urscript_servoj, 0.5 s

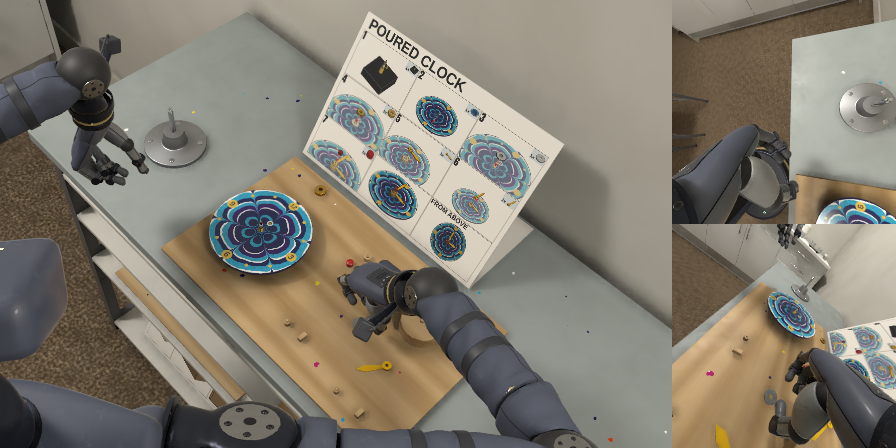R joints 57 91 -76 117 95 -37 -21, 427 -359 42, 1 1 -100, 77 64 1, 16, tips 17 25 107, 17 69 108, 6 43 74, -10 40 66, -22 39 59. L joints 87 17 -79 72 83 -100 139, 599 36 146, -5 -57 -82, -7 -82 58, 32, tips 15 -23 124, 24 -70 125, 6 -70 125, -10 -41 66, -22 -39 60. Torso joints 633. Base. Camera -191 -281 1112, 60 -2 -80, 5 -100 6
servoj([0.9867, 1.5964, -1.3179, 2.0472, 1.6548, -0.6376, -0.3593]) # right
rq_move(212) # right
set_thumb([0.017, 0.025, 0.107]) # right
set_index([0.017, 0.069, 0.108]) # right
set_middle([0.006, 0.043, 0.074]) # right
set_ring([-0.010, 0.040, 0.066]) # right
set_little([-0.022, 0.039, 0.059]) # right
servoj([1.5235, 0.2952, -1.3812, 1.2546, 1.4535, -1.7494, 2.4323]) # left
rq_move(169) # left
set_thumb([0.015, -0.023, 0.124]) # left
set_index([0.024, -0.070, 0.125]) # left
set_middle([0.006, -0.070, 0.125]) # left
set_ring([-0.010, -0.041, 0.066]) # left
set_little([-0.022, -0.039, 0.060]) # left
set_torso([0.633])
set_base([0.000, 0.000, 0.0000])

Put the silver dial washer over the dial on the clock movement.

servoj([0.9698, 1.5899, -1.3311, 2.0390, 1.6409, -0.6104, -0.3642]) # right
rq_move(213) # right
set_thumb([0.017, 0.025, 0.106]) # right
set_middle([0.006, 0.044, 0.073]) # right
set_little([-0.021, 0.039, 0.060]) # right
set_thumb([0.014, -0.023, 0.124]) # left
set_ring([-0.010, -0.041, 0.065]) # left
set_little([-0.021, -0.039, 0.059]) # left
